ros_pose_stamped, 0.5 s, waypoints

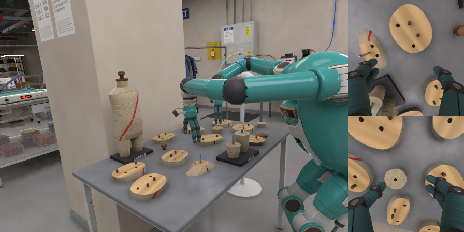R 429 -333 816, 0 1 -100, 14 99 1, 85, tips 0 -52 145, 12 50 147, -12 51 147. L 586 0 836, 1 0 -100, 41 -91 0, 120, tips 0 69 146, 12 -68 147, -12 -67 147. Base. Camera 534 1041 1195, 12 -96 -24, -99 -10 -7
right_pose: {position: {x: 0.4290, y: -0.3328, z: 0.8164}, orientation: {x: 0.070, y: 0.998, z: 0.003, w: 0.001}}
right_gripper: {position: 0.0852}
right_thumb: {thumb_x: 0.0000, thumb_y: -0.0518, thumb_z: 0.1455}
right_index: {index_x: 0.0115, index_y: 0.0504, index_z: 0.1465}
right_middle: {middle_x: -0.0115, middle_y: 0.0507, middle_z: 0.1467}
left_pose: {position: {x: 0.5861, y: 0.0002, z: 0.8360}, orientation: {x: 0.978, y: 0.210, z: 0.003, w: 0.001}}
left_gripper: {position: 0.1196}
left_thumb: {thumb_x: 0.0000, thumb_y: 0.0689, thumb_z: 0.1455}
left_index: {index_x: 0.0115, index_y: -0.0683, index_z: 0.1468}
left_middle: {middle_x: -0.0115, middle_y: -0.0672, middle_z: 0.1470}
base: {forward: 0.0000, left: 0.0000, turn_left: 0.000}

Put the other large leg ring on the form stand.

right_pose: {position: {x: 0.4372, y: -0.3674, z: 0.7735}, orientation: {x: 0.067, y: 0.998, z: 0.001, w: 0.001}}
right_gripper: {position: 0.0856}
right_index: {index_x: 0.0115, index_y: 0.0507, index_z: 0.1465}
right_middle: {middle_x: -0.0115, middle_y: 0.0511, middle_z: 0.1467}
left_pose: {position: {x: 0.5862, y: 0.0003, z: 0.8358}, orientation: {x: 0.978, y: 0.210, z: 0.003, w: 0.001}}
left_gripper: {position: 0.1203}
left_index: {index_x: 0.0115, index_y: -0.0683, index_z: 0.1469}
left_middle: {middle_x: -0.0115, middle_y: -0.0676, middle_z: 0.1469}
